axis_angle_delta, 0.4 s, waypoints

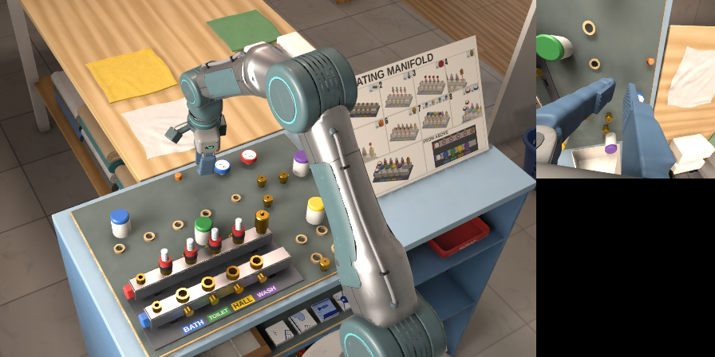R 659 5 123, 16 -5 -99, 94 -29 17, 18. Base. Camera -330 502 1172, 59 -40 -70, -52 -85 5

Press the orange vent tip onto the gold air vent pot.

position: 8.2 2.7 -6.6; rotation: -0.02 -0.34 0.94 15.9
base: 0.0 -0.1 0.0
